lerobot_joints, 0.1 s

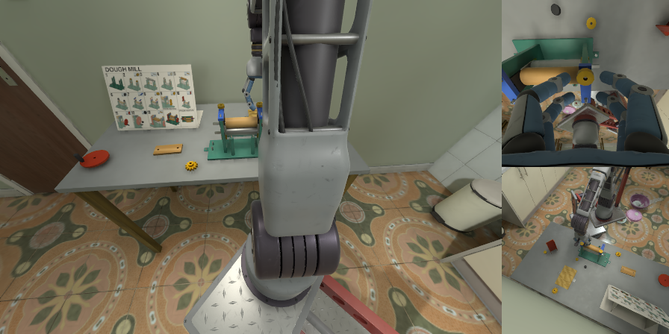R joints 48 17 101 0 72 89, 628 -349 191, -12 12 -99, -73 -69 0, 42, tips 18 -29 146, 18 29 146, -18 25 147, -18 -26 147. Torso joints 308. Base. Head -51 47. Camera 291 128 480, 43 -53 -73, -78 -62 0
{"j1.pos": 47.6, "j2.pos": 17.3, "j3.pos": 101.0, "j4.pos": -0.4, "j5.pos": 71.6, "j6.pos": 89.1, "grip.pos": 34, "thumb_x.pos": 17.6, "thumb_y.pos": -29.1, "thumb_z.pos": 146.2, "index_x.pos": 18.4, "index_y.pos": 29.4, "index_z.pos": 146.0, "middle_x.pos": -18.4, "middle_y.pos": 25.0, "middle_z.pos": 146.5, "ring_x.pos": -18.4, "ring_y.pos": -25.6, "ring_z.pos": 146.6, "t1.pos": 307.9, "forward.pos": 0.0, "left.pos": 0.0, "turn_left.pos": 0.0, "pan.pos": -51.4, "tilt.pos": 46.8}

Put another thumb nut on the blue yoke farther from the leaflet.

{"j1.pos": 47.6, "j2.pos": 17.3, "j3.pos": 101.0, "j4.pos": -0.4, "j5.pos": 71.6, "j6.pos": 89.1, "grip.pos": 31, "thumb_x.pos": 17.8, "thumb_y.pos": -28.5, "thumb_z.pos": 146.2, "index_x.pos": 18.4, "index_y.pos": 27.6, "index_z.pos": 146.7, "middle_x.pos": -18.4, "middle_y.pos": 27.6, "middle_z.pos": 146.8, "ring_x.pos": -18.4, "ring_y.pos": -28.3, "ring_z.pos": 146.9, "t1.pos": 307.9, "forward.pos": 0.0, "left.pos": 0.0, "turn_left.pos": 0.0, "pan.pos": -51.3, "tilt.pos": 46.8}
